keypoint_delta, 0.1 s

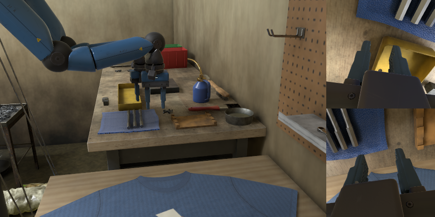R -38 358 1057, -2 100 0, 99 2 10, 44. L -103 397 1276, -2 100 0, -97 -2 -25, 31. Base. Camera 450, -1 33 94, 100 3 0

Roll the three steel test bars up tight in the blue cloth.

R501516506514501501488500498 L533502461500501504502500495 B500500500
